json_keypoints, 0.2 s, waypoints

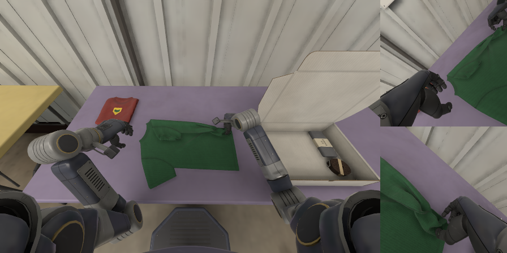R 537 -189 32, 0 0 -100, 100 -1 0, 19, tips 15 23 124, 15 70 125, 6 44 75, -10 40 66, -21 39 60. L 397 252 156, 17 -1 -99, -95 26 -17, 35, tips 15 -22 125, 21 -72 125, 4 -72 125, -12 -72 121, -28 -74 110. Base. Camera 108 0 611, 61 0 -79, 0 -100 0
{"right": {"points": [537.1, -188.5, 152.3, 517.8, -188.7, 32.3, 556.4, -189.0, 32.3], "thumb": [15.0, 23.3, 124.2], "index": [15.1, 70.0, 125.3], "middle": [6.2, 43.9, 74.6], "ring": [-9.9, 40.2, 66.4], "little": [-21.4, 39.1, 59.5]}, "left": {"points": [376.8, 252.5, 274.3, 370.9, 259.1, 151.5, 423.5, 244.7, 160.6], "thumb": [15.1, -21.7, 124.6], "index": [21.1, -72.3, 124.8], "middle": [3.9, -71.7, 125.1], "ring": [-12.3, -72.3, 121.2], "little": [-28.0, -74.0, 109.7]}, "base": [0.0, 0.0, 0.000]}

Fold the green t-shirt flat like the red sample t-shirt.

{"right": {"points": [537.1, -188.5, 152.4, 521.5, -188.7, 32.5, 552.7, -189.0, 32.4], "thumb": [15.0, 28.2, 124.2], "index": [15.1, 65.0, 125.3], "middle": [6.2, 43.4, 74.3], "ring": [-10.0, 40.6, 66.2], "little": [-21.1, 39.2, 59.5]}, "left": {"points": [376.8, 252.7, 274.3, 370.9, 259.2, 151.5, 423.3, 244.8, 160.5], "thumb": [14.9, -21.8, 124.5], "index": [20.8, -72.8, 124.8], "middle": [3.9, -71.5, 125.0], "ring": [-12.2, -71.9, 121.1], "little": [-28.0, -74.2, 109.7]}}
